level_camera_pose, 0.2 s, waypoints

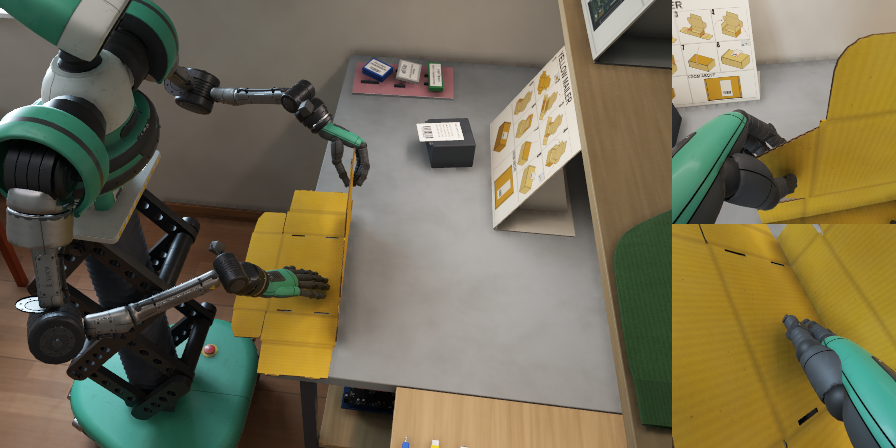R -127 1215 1000, 4 100 2, 82 -4 57, 30, tips 55 104 75, 27 144 96, 3 154 102, -18 145 97, -40 121 88. L 27 1042 1215, 7 83 -56, -100 5 -5, 5, tips 13 -39 124, 21 -65 124, 4 -53 125, -12 -54 121, -27 -59 109. Base. Camera 2000, -1 70 72, 100 1 0
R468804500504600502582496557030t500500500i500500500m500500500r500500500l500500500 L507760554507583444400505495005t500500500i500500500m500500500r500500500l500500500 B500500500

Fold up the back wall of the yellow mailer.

R467806499500600500582500557015t501499500m498484514r500501500l500502497 L521761551493578437402482489000t502495499m500505498r500501499
